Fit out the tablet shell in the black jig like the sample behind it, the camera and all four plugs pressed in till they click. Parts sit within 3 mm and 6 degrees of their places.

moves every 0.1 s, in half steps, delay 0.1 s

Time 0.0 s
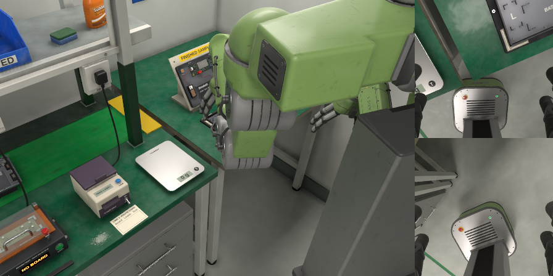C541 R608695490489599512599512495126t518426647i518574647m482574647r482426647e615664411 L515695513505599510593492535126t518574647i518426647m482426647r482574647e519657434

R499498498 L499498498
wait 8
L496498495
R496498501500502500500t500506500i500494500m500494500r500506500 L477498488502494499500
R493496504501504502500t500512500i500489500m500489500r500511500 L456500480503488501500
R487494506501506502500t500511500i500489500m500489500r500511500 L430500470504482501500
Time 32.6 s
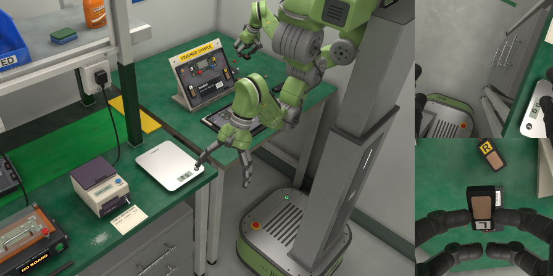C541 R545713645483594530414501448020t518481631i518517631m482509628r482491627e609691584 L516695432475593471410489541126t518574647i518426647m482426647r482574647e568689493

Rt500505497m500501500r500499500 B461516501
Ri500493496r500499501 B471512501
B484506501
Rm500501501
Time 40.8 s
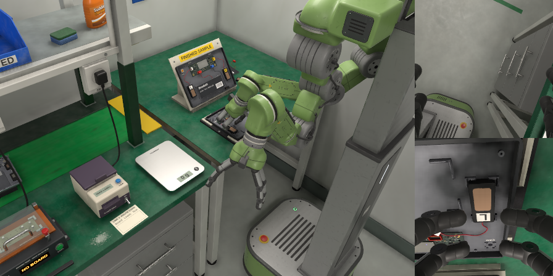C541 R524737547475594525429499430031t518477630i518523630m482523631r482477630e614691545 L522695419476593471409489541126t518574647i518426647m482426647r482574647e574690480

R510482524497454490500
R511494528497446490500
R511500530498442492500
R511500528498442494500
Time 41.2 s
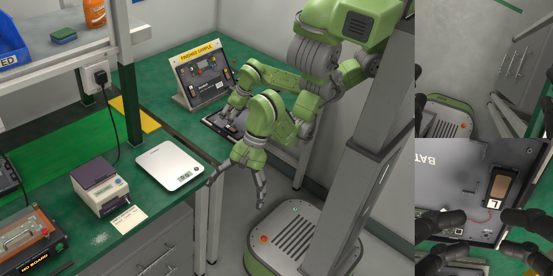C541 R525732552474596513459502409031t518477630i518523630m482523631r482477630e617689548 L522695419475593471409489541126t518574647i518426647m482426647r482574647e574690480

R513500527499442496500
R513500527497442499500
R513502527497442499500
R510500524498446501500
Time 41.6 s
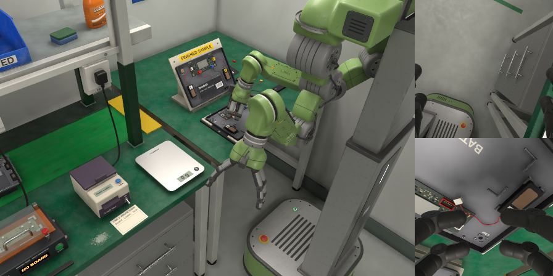C541 R528733557474597500500500400031t518477630i518523630m482523631r482477630e619689551 L522695419475593471409489541126t518574647i518426647m482426647r482574647e574690480

R509500522499452503500
R507500517499464503500
R505500511501476502500
hold
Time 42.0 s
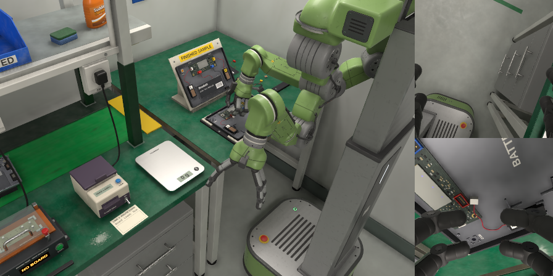C541 R529733561474596491531499405031t518477630i518523630m482523631r482477630e619689553 L522695419475593471409489541126t518574647i518426647m482426647r482574647e574690480

hold
R502498499500500500500
hold
Rt500502500i500499500m500498500r500501500
R497506503499506503500t500505500i500495500m500495500r500504500
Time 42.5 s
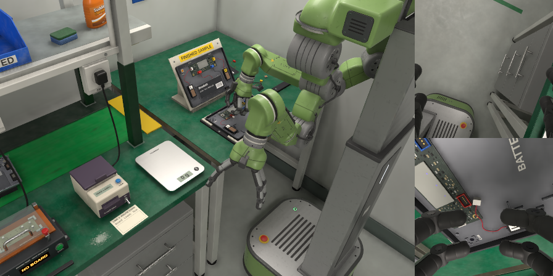C541 R529733561474596490534500406030t518477630i518523630m482523631r482477630e619689553 L522695419475593471409489541126t518574647i518426647m482426647r482574647e574690480

R492516507498516507500
R488522508497520509500t500503500i500495500m500495500r500504500
R489524505497518509500t500502500r500504500
R493522504498512507500t500498500i500499500m500499499r500501500
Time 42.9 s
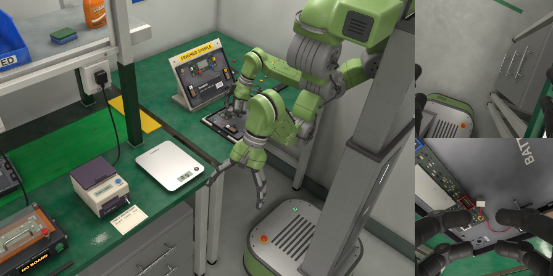C541 R526737563468594492523499403020t518482630i518518630m482517631r482482630e621691553 L522695419475593471409489541126t518574647i518426647m482426647r482574647e574690480

R499518503t500501499i500496498m500495498r500504498
R501516502501502502500t500502500i500499500m500499500r500501500
R502516499t500502499i500497499m500497499r500503499
R502510499t500500501i500501501m500502501r500499501
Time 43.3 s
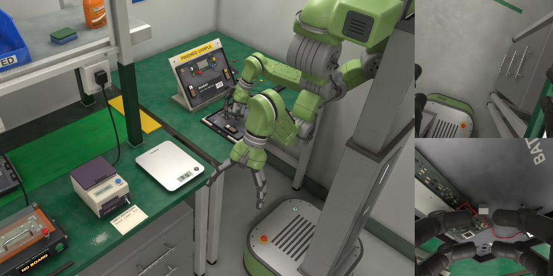C541 R526741563467594493520499402017t518483630i518516630m482515630r482484629e622692553 L522695419475593471409489541126t518574647i518426647m482426647r482574647e574690480

Rt500500501i500501501r500499501
hold
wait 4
R503502501
hold
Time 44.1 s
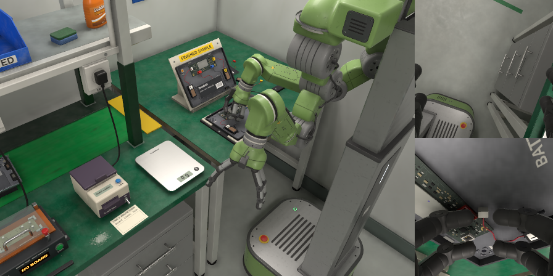C541 R526742563466594493520500402017t518484630i518516630m482517630r482484630e622692553 L522695419475593471409489541126t518574647i518426647m482426647r482574647e574690480

Rt501500501
hold
hold
R502500499t500502501i500498500m500498500r500502500
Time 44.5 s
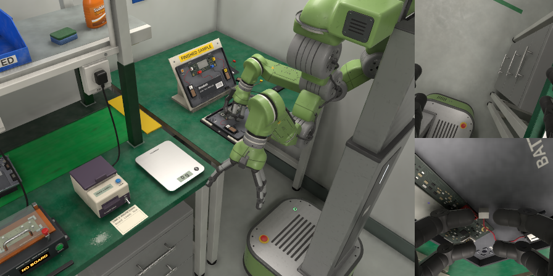C541 R526742563467594493520500402016t519484630i518516630m482517630r482484630e622692553 L522695419475593471409489541126t518574647i518426647m482426647r482574647e574690480

Rt499504500i500495500m500495500r500505500
hold
Rt500504500i500495500m500495500r500505500
Ri500495500m500495500r500505500
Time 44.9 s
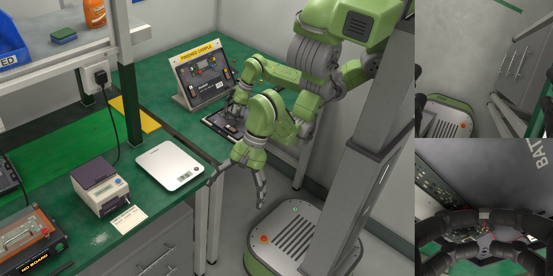C541 R526742563467594493520500402007t518489630i518512630m482512630r482488630e622692553 L522695419475593471409489541126t518574647i518426647m482426647r482574647e574690480

Rt500503500i500495500m500495500r500505500
Rt500498500i500499500m500495500r500505500
Ri500500499m500495500r500505500
Rt500501499i500496498m500498499r500502499
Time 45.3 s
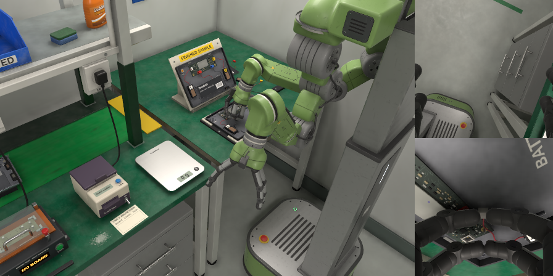C541 R526742563467594493520499402005t518489630i518510631m482507631r482493631e622692553 L522695419475593471409489541126t518574647i518426647m482426647r482574647e574690480

Rt500505498i500493496m500495496r500505496
Rt500506497i500490495m500493494r500507494
R500490500
R500482500500498500500t500506497r500506496
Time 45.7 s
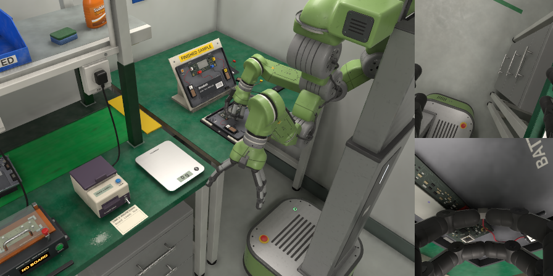C541 R526741563467594493520499402005t518489630i518510631m482506629r482494629e622692553 L522695419475593471409489541126t518574647i518426647m482426647r482574647e574690480

R496476501502490499500
R488478502505480494500
R477486501506466492500
R469494501507452489500
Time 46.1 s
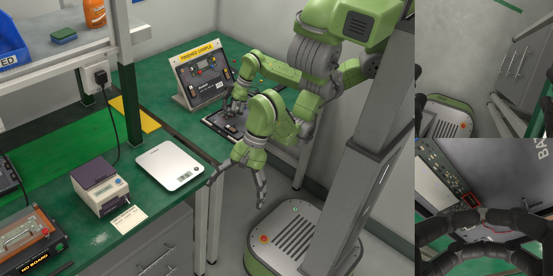C541 R523737563471595491534501406004t519489631i518510631m482506629r482494629e616689554 L522695419475593471409489541126t518574647i518426647m482426647r482574647e574690480

R465498503505446490500
R465498503503448491500e433462515
R473498502504458492500e447466512
R484498501503470495500
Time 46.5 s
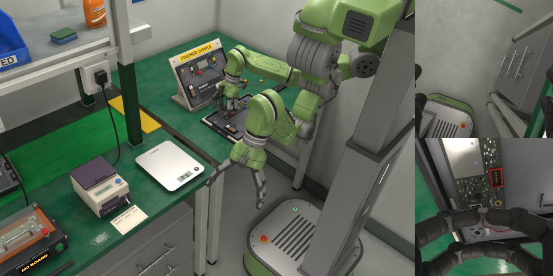C541 R516737564482597485566500425004t519489631i518510631m482506629r482494629e602682557 L522695419476593471409489541126t518574647i518426647m482426647r482574647e574690480

R494498500501484497500
hold
hold
hold
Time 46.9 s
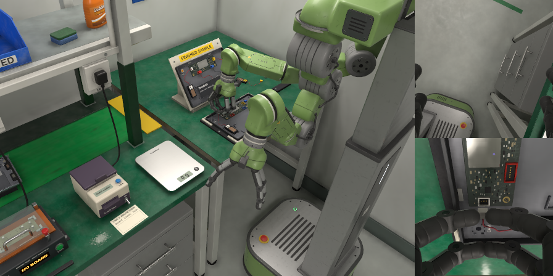C541 R515737564485598485571500430004t519489631i518510631m482506629r482494629e600681558 L522695419475593471409489541126t518574647i518426647m482426647r482574647e574690480

R504508501497500505500
R506516500496500508500t500510494i500484490m500488493r500512493
R507516502t500516490i500477483m500480486r500519486
R504512501499500503500t500517488i500474480m500478483r500522483
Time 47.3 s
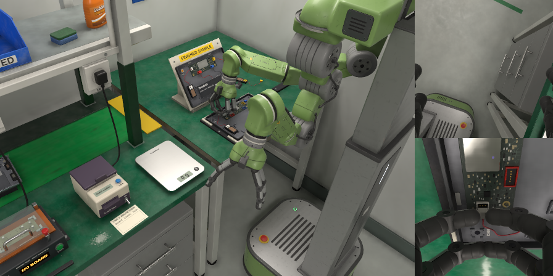C541 R515740564482597483571501430004t519490631i518510631m482505629r482495629e602683558 L522695419476593471409489541126t518574647i518426647m482426647r482574647e574690480

R504512501t500518487i500473479m500478483r500522483
R502512499
R504516499
R503524497
